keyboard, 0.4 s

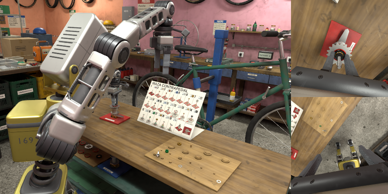R 65 164 882, 0 100 0, 21 0 -98, 110. L -195 541 1528, 0 100 0, -39 0 -92, 30. Base. Camera 661, 1 31 95, 100 -3 0

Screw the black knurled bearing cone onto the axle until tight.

L> q46
